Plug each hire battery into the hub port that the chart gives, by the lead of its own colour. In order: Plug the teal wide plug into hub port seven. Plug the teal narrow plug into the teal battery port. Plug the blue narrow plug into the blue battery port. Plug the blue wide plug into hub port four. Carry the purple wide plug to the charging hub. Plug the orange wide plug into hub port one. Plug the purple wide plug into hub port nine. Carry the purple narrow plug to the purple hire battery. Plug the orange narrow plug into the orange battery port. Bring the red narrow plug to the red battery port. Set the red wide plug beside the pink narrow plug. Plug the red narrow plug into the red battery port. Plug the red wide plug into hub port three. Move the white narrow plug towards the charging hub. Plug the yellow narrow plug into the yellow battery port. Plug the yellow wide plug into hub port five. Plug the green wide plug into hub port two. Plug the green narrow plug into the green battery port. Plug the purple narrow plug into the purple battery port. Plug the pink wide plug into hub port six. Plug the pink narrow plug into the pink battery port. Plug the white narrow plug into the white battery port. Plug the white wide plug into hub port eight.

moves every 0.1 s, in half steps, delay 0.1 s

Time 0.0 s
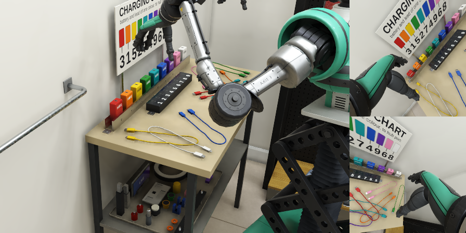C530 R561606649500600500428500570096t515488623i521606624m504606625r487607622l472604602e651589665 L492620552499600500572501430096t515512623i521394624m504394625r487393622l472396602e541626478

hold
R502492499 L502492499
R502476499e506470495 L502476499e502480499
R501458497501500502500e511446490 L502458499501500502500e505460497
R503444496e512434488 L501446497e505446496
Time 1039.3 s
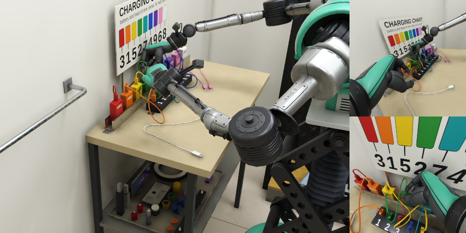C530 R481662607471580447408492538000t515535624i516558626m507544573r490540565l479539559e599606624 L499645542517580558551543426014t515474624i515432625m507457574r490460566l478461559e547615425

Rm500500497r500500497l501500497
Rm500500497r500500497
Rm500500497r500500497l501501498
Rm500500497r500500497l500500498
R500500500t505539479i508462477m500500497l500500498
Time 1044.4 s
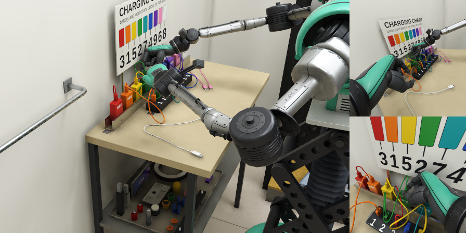C530 R482663608464579450408478532000t521542622i515562627m507545563r490543555l478542551e602611624 L499645541516580558551543426014t515474624i515432625m507457574r490460566l478461559e547615425

R506518499
hold
hold
hold
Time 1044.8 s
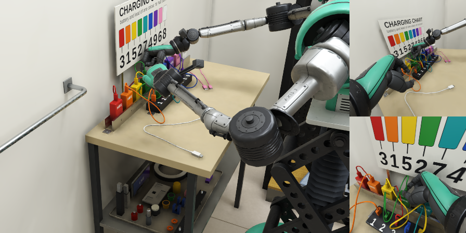C530 R482663608464579450408478532000t521542622i515562627m507545563r490543555l478542551e603611624 L499645542516580558551543426014t515474624i515432625m507457574r490460566l478461559e547615425

hold
hold
R502510499t499526486i508461480m500500501r500500501l500500501
R500502500t496512495i504476490m500500503r500498504l500500503
R499500498496502495500t494494501i501495498m500497507r500497508l501498506
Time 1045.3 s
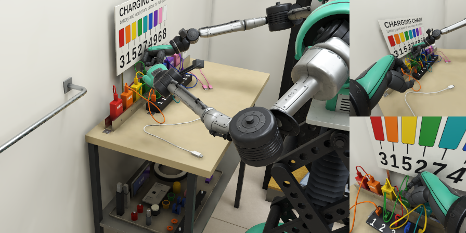C530 R482663608464579450408479532000t521542622i515562627m507545563r490543556l478542551e603611624 L499645542516580558551543426014t515474624i515432625m507457574r490460566l478461559e547615425

R497498499495504493500t494488502i500503499m499499509r500498505l501498507
R497496499495506489500t495489501i500504499l500498506
R495492498494508487500t496491501i499505500m500501504r500500502l500498504e486472504
R497494497496506491500t499497500i500502500m500500502l500499504e490478502
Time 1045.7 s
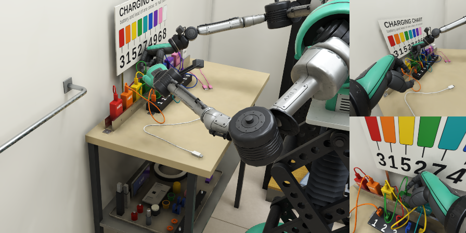C530 R481663608467579449408484535007t516531624i515563625m506544572r490541562l479540558e601608624 L499645542517580558551543426014t515474624i515432625m507457574r490460566l478461559e547615425

Rr500500502
Rt501502500i500499500r500500502l500501500
Rl500500499
hold
Rl500500499
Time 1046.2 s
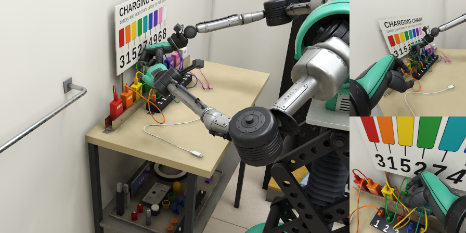C530 R481662607469580448408488537010t515529625i515564625m506544574r490540566l479539560e600606625 L499645542517580558551543426014t515474624i515432625m507457574r490460566l478461559e547615425

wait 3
R499498498504502494500
R501498497510504489500
R501496497514504487500
R502498499511504491500
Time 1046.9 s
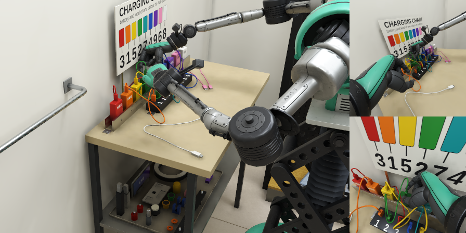C530 R481662607471582451408491538010t515529625i515564625m506544574r490540566l479539560e599603625 L499645542517580558551543426014t515474624i515432625m507457574r490460566l478461559e547615425

R500500500507502495500
hold
R501500502
hold
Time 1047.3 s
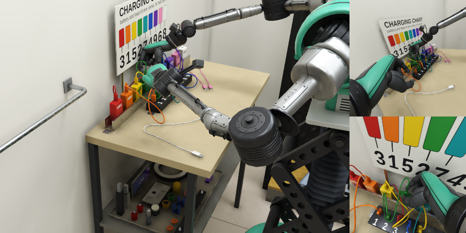C530 R481662607474586456408493539010t515529625i515564625m506544574r490540566l479539560e597600625 L499645542517580558551543426014t515474624i515432625m507457574r490460566l478461559e547615425

Rt500503500i500497500
Rt500505500i500495500
Rt500505500i500495500
Rt500505500i501495500
Rt500505500i500499500
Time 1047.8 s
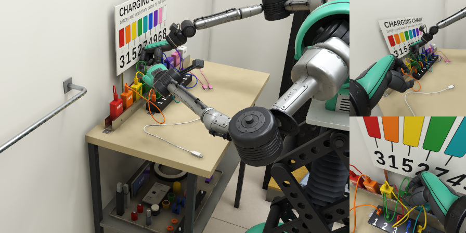C530 R481662607474586456408493539004t515533625i515561626m506544574r490540566l479539560e597600625 L499645542517580558551543426014t515474624i515432625m507457574r490460566l478461559e547615425

Rt500506498i501493498
Rt502518493i503481492m500500498r500500498l500500498
Rt503529486i506469485m500500497r500500497l501500497
Rt504533483i507467482m500500497
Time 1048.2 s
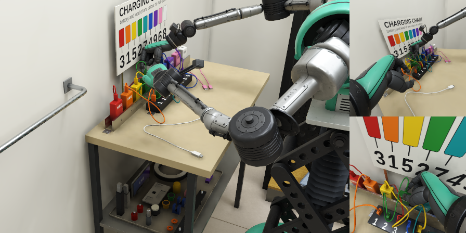C530 R481662607474586456408493539000t515536624i516559626m506544574r490540565l479539559e597600625 L499645542517580558551543426014t515474624i515432625m507457574r490460566l478461559e547615425

Ri507467482m500500497r500500497l501501497
Rt504532484m500500497r500500497
Rm500500497l500500498
Rm500500497r500500497l500500498
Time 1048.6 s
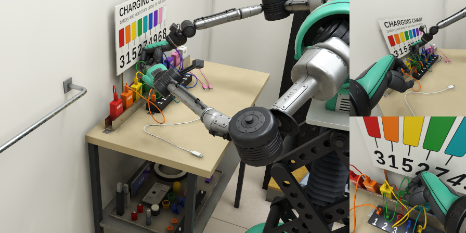C530 R481662607474586456408493539000t515537624i516558625m506544569r490540561l479540555e597600625 L499645542517580558551543426014t515474624i515432625m507457574r490460566l478461559e547615425

hold
R502502499t504533483i507466481m500500497r500501497l500501498
R502506499
R503510501m500500497l500501498
R503510503r499501499
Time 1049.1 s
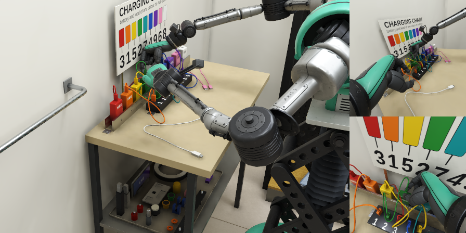C530 R481662607474586456408492539000t515537624i516558625m506544565r491541557l479541552e597600625 L499645542516580558551543426014t515474624i515432625m507457574r490460566l478461559e547615425

R503512501
R502512499m500501499r499501499l500501499
R502512499
R503514501
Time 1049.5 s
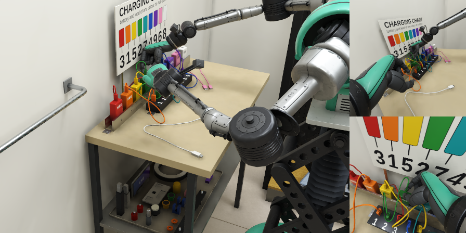C530 R481662607473586456408492539000t516537624i516558625m506545563r490542556l478542551e597601625 L499645542516580558551543426014t515474624i515432625m507457574r490460566l478461559e547615425

hold
hold
hold
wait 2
R502516499
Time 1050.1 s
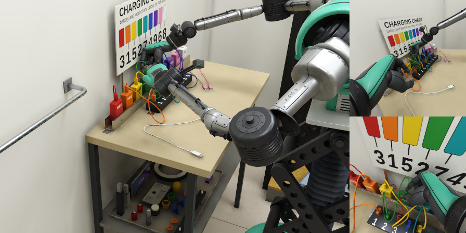C530 R481662608473586456408492539000t516537624i516558625m506545563r490542556l478542551e598601625 L499645542516580558551543426014t515474624i515432625m507457574r490460566l478461559e547615425

R503518497i507465480r500501500
R504520498
R503520503
R504522500
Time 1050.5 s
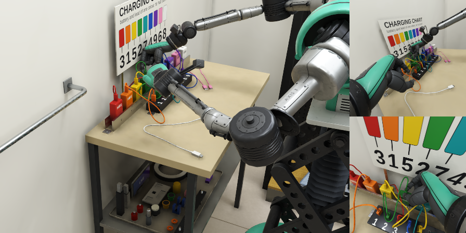C530 R481663607473586456409491540000t516538624i516559625m506545563r490543556l478542551e598601625 L499645542516580558551543426014t515474624i515432625m507457574r490460566l478461559e547615425

R505522496
hold
R504522500
hold
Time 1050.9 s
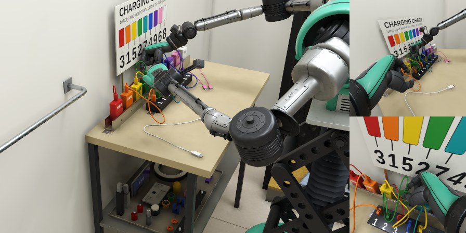C530 R481663607473586456409491540000t517538624i516559625m506545563r490543556l478542551e598601625 L499645541516580558551543426014t515474624i515432625m507457574r490460566l478461559e547615425

hold
hold
hold
hold
R504524498t502533483i507463479
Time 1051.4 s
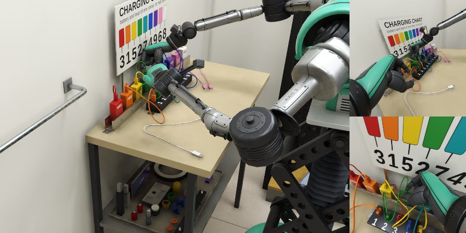C530 R481663607473586456409491539000t517538624i516559625m506545563r490543556l478542551e598601625 L499645541516580558551543426014t515474624i515432625m507457574r490460566l478461559e547615425

R503524497
R504524498t502533482
R504524500i507463478
hold
R505524496
